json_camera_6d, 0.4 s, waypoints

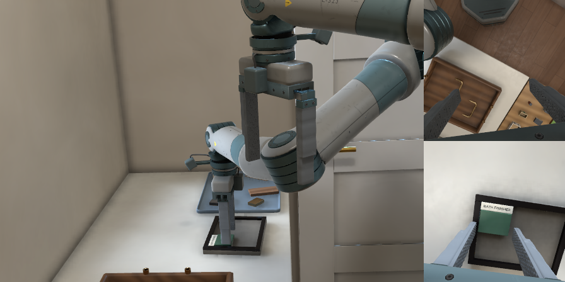R 43 236 1480, 6 95 30, 17 -30 94, 68. L 104 36 906, 7 95 29, 50 22 -83, 128. Base. Camera 706, -7 -95 -29
{"right": {"position": [0.043, 0.236, 1.480], "rotation": [-0.983, 0.010, 0.181, 0.170, -0.303, 0.938], "gripper": 0.068}, "left": {"position": [0.104, 0.036, 0.906], "rotation": [0.861, -0.205, 0.465, 0.504, 0.222, -0.835], "gripper": 0.128}, "base": [0.000, 0.000, 0.000]}

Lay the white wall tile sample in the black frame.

{"right": {"position": [0.056, 0.192, 1.535], "rotation": [-0.998, 0.065, 0.003, -0.016, -0.297, 0.955], "gripper": 0.103}, "left": {"position": [0.104, 0.036, 0.906], "rotation": [0.861, -0.204, 0.466, 0.504, 0.223, -0.835], "gripper": 0.128}, "base": [0.000, 0.000, 0.000]}
